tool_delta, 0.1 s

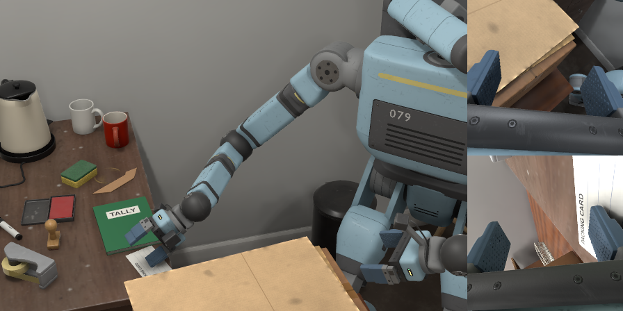R -237 1170 1360, -79 46 -41, 41 89 21, 93. L 287 950 1081, -75 43 49, 50 -11 86, 94. Camera 1226, 0 55 84, 100 1 0

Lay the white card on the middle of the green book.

R492510487499500500501 L500500500
